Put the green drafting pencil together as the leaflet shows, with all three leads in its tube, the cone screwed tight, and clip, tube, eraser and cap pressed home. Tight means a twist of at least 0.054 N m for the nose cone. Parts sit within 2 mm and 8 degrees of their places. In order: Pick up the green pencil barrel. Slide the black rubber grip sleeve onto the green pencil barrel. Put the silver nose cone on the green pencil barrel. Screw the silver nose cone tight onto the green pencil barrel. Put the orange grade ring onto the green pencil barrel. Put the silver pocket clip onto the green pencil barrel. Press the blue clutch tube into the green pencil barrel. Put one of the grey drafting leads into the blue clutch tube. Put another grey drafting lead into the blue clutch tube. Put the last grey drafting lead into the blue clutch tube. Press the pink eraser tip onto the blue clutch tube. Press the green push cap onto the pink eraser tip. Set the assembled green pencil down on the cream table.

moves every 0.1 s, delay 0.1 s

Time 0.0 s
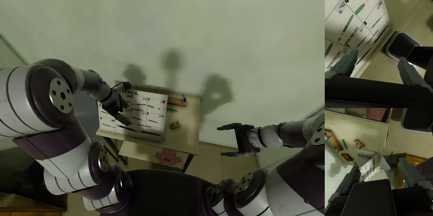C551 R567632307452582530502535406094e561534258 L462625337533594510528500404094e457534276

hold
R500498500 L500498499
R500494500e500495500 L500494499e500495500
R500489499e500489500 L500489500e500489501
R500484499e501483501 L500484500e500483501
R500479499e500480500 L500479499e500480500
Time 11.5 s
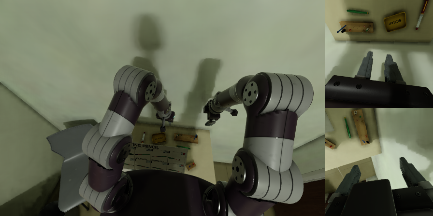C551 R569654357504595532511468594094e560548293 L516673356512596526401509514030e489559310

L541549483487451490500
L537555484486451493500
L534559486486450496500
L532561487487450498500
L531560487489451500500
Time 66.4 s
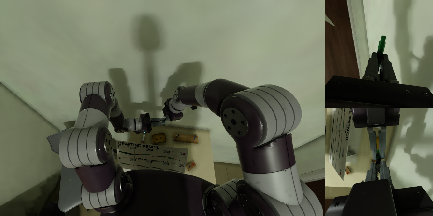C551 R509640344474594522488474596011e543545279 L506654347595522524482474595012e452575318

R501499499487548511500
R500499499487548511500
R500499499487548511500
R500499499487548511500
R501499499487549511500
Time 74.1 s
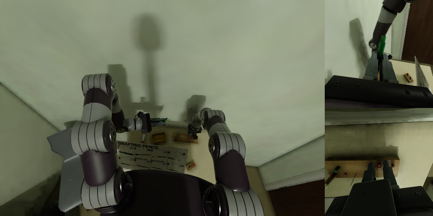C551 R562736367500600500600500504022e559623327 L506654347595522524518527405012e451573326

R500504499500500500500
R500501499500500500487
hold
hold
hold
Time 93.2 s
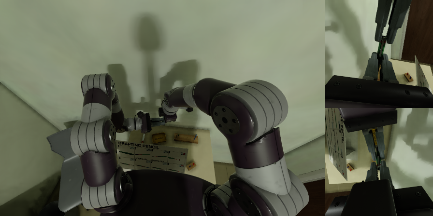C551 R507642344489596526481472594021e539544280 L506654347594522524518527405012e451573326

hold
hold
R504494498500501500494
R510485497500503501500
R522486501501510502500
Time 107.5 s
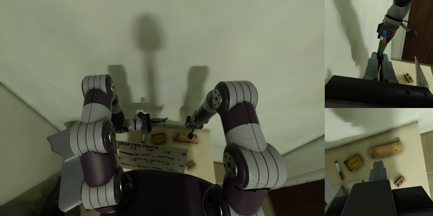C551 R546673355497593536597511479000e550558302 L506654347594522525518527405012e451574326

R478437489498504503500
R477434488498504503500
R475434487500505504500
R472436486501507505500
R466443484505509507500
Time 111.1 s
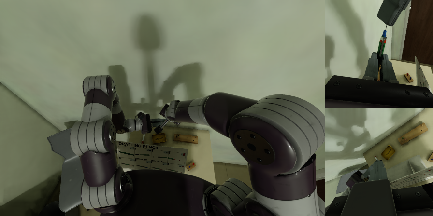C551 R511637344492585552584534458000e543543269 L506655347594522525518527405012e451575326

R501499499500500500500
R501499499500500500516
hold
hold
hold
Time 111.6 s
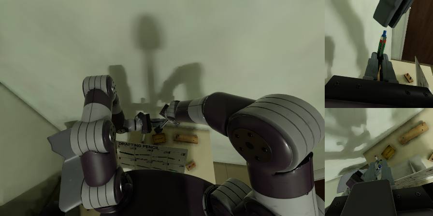C551 R511637344491585552584535458016e542543270 L506655347594522525518527405012e451575326

R502499498
R510498498499499499500
R521498499497497497500
R537507502494494495500
R551520505491491493500
R556532508489490493500
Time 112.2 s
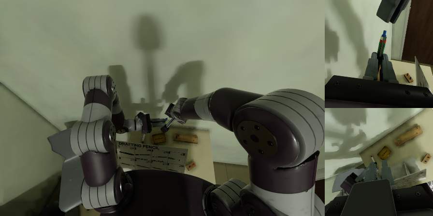C551 R523639345493588546588527462016e545539275 L506655347594522525518527406012e451575327

R554541510489490493500
R542552511491491493500
R530560512493493494500
R519565512494494495500
R513567513495495496500
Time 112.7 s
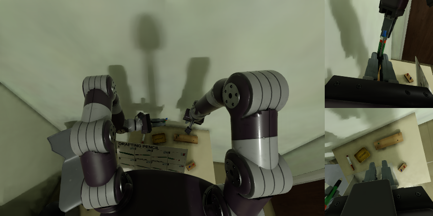C551 R544666351497596529596511473016e549554302 L506655347594522525518527406012e451575326

R511568513495495497500
R511568512495495497500
R511568513495495497500 L501499499500501500500
R510567512495495497500
R508560510496495497500
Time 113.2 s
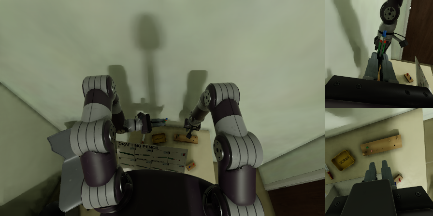C551 R549703359500598517598503482016e550586323 L506655347594522524518527405012e451574326

R507551508497496498500
R504539505
R501527502 L500499498
R500513499
hold
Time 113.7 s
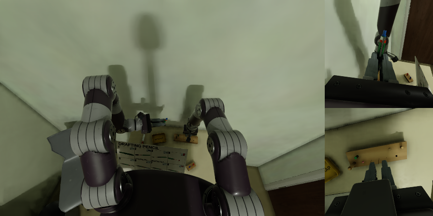C551 R552725362502599513599500486016e551604327 L506655347595522524518527405012e451574326

hold
hold
hold
R500500500
hold
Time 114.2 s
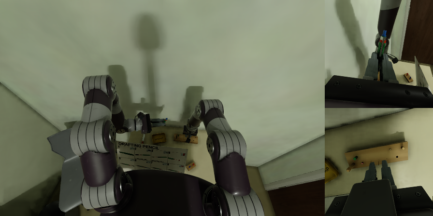C551 R552725362502599513599500486016e551605327 L506655347595522524518527405012e451575326

R500499500
hold
R500499499
hold
R499502499
R499508499
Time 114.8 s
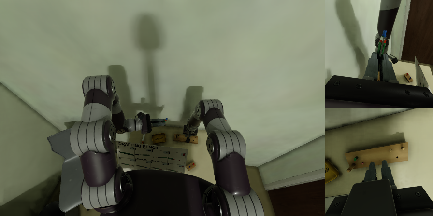C551 R552726363502599513599500486016e551605328 L506655347595522524518527405012e451575326

R499512499
R500512500
R500508499
R501503499
R500500499500500500484
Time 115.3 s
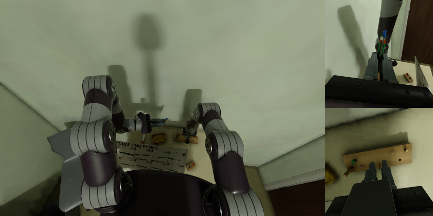C551 R551731363502599513599500486016e551610328 L506655347595522524518527405012e451575326

R500499499
hold
hold
hold
hold
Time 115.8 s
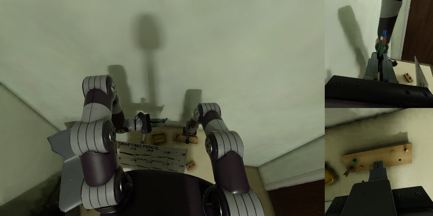C551 R551731363502599513599500486000e551610328 L506655347595522524518527405012e451575326

R500495499
R500487499
R500479499
R500473500
R499464499500501500500
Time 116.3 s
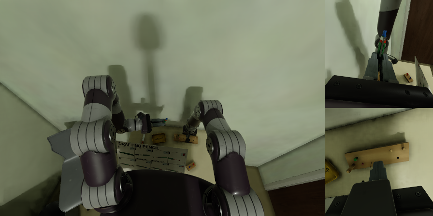C551 R551723363502599514599500486000e551603327 L506655347595522524518527405012e451575326

R496453497501501501500
R490444493502502502500
R483439489503505503500
R479437486503506503500
R477436485504506504500
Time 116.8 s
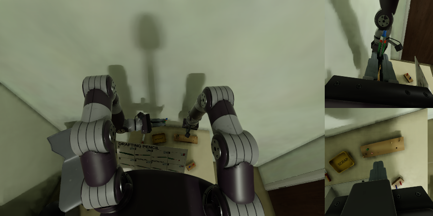C551 R545694359499598519598504480000e547575318 L506655347595522524518527405012e451575326

R477436486504505504500
R477437486503505504500
R477437486503506505500
R477437486504506505500
R477436485503506505500
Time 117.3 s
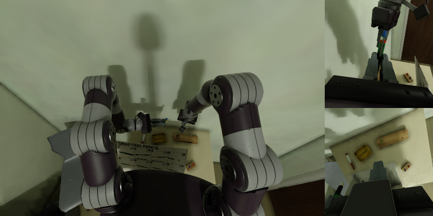C551 R533660352494596528595514471000e544549295 L506655347595522524518527405012e451575326

R477436485503505505500
R476438485503506507500
R474442485502507509500
R475450485501507510500
R478462487500506510500
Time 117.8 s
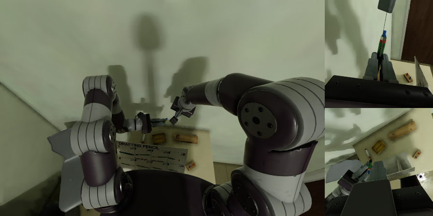C551 R520629344485593534588528461000e547536271 L506655347595522524518527405012e451575326

R483480492499504508500
R489499498499502505500
R494507501
hold
hold
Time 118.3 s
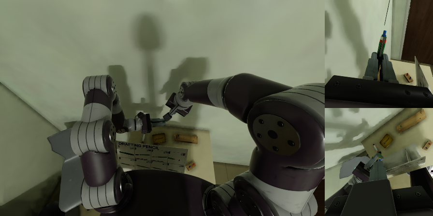C551 R515626343480592534584534458000e547536268 L506655347595522524518527405012e451575326

hold
hold
hold
R501500499
hold
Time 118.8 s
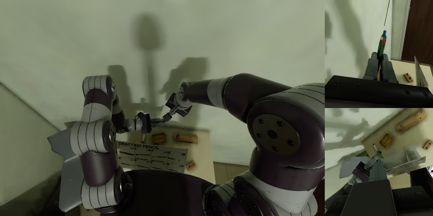C551 R515626343479592534584535458000e547536269 L506655347595522524518527405012e451575326

hold
hold
R499500497500500501500
R498502497499499502500
R498503498
R499503499
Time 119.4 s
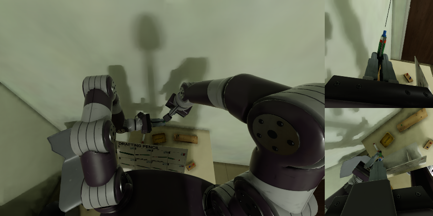C551 R514627342478592533584536458000e547536269 L506655347595522524518527405012e451575326

R499503499
R499503499
R499503499
R499503500
R499503500
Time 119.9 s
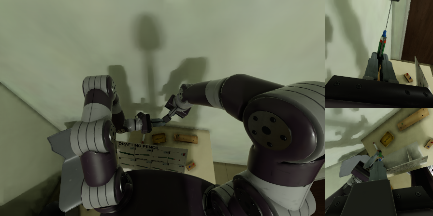C551 R513629342478592533584536458000e546537271 L506655347595522524518527405012e451575326

R500503500
R500502499
hold
hold
hold
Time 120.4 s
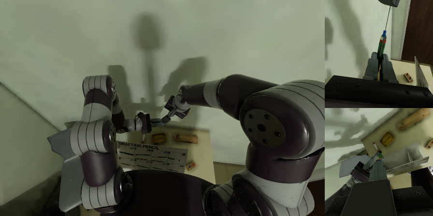C551 R513630343478592533584536458000e546537271 L506655347595522524518527405012e451575326

R499506500
R497513502
R496515502
R496512501
R498507500
hold
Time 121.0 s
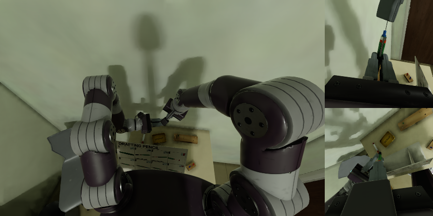C551 R511637344478592533584535458000e544539276 L506655347595522524518527405012e451575326

hold
R500500499500500500516
R500500499
hold
hold
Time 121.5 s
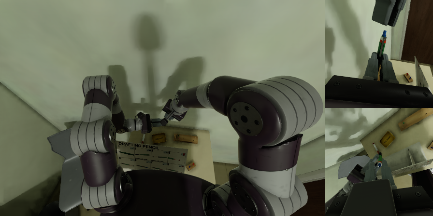C551 R511637344478592533584535458016e543539277 L506655347595522524518527405012e451575326

R502498499
R509496502501498497500
R518497506501496494500
R529508515502492490500
R538522522502489486500
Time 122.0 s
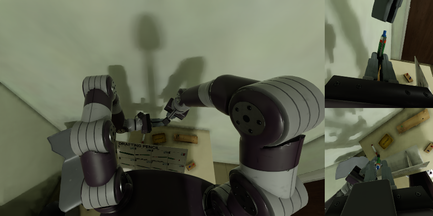C551 R516637347482593533587531462016e544540279 L506655347595522524518527405012e451575326

R535540520502490487500
R527554514502493491500
R520561509502495494500
R517563506501496497500
R517564506501496497500
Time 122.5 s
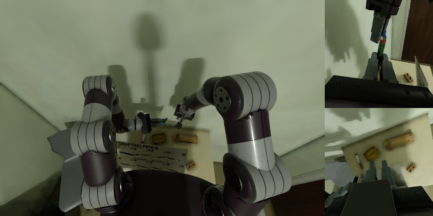C551 R531663355493594533596515477016e543554299 L506655347595522524518527405012e451575326

R518564506502496497500
R518564506503496497500
R518564506502496497500
R518564506502497495500
R517562506503498493500
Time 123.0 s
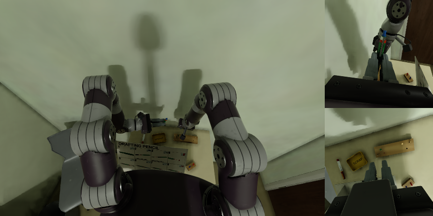C551 R539697360496594534598510484016e545581319 L506655347594522524518527405012e451574326

R516555504503499492500
R512547502502500493500
R507535501501500495500
R503524499501500498500
R500512498
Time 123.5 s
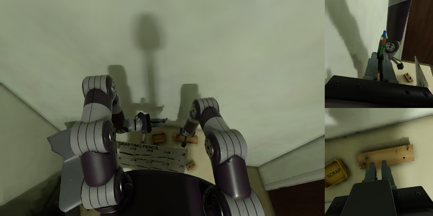C551 R545723362505593536599500486016e544603325 L506655347595522524518527405012e451574326

R500503499
R500500499
hold
R500500499
R500505502
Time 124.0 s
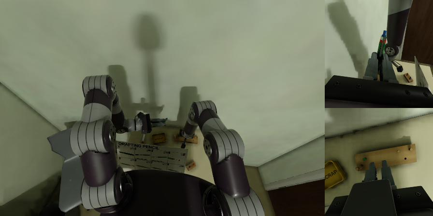C551 R545725362505593536599500485016e544604325 L506655347595522524518527405012e451575326

R500510504
R500512503
R500511501501500500500
R500506499
R500501499501500500484
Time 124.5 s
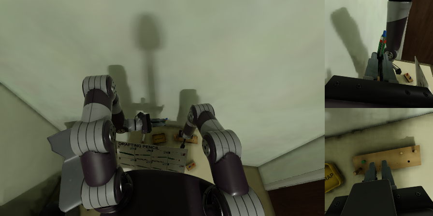C551 R545731364505593537599500486016e544610326 L506655347595522524518527405012e451574326

hold
hold
hold
R500498499
R501491499
R501483499
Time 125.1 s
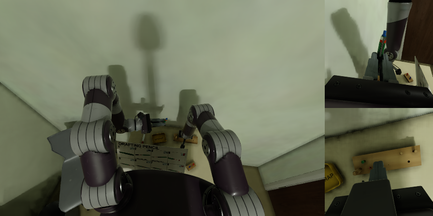C551 R545729364505593537599500486000e544609326 L506655347595522524518527405012e451575326

R500476499500500501500
R499470498499499503500
R495459493499500506500
R490449488499501508500
R487442483498503508500
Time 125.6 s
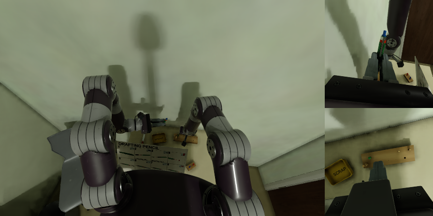C551 R543710361498593537599507485000e545590321 L506655347595522524518527405012e451575326

R486437481498505506500
R485436480498506504500
R485436480498506504500
R485436480498505504500
R485436480498505504500
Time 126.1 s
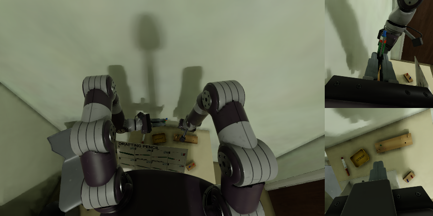C551 R536676351494593535596516476000e544560303 L506655347595522524518527405012e451575326

R485436480498506504500
R484436480498506503500
R483435480498506503500
R483436481499506504500
R478439488505508505500
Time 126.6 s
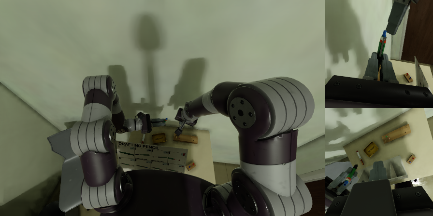C551 R527642341491593535591522465000e547539274 L506655347595522524518527405012e451575326

R474445496511510505500
R474458501513509504500
R478472504512508503500
R484490505508505502500
R491505504
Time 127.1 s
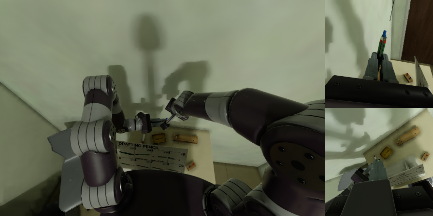C551 R516624342493584554584534457000e548536261 L506655347595522524518527405012e451575327

R497508501
R499502500
hold
hold
R499501498
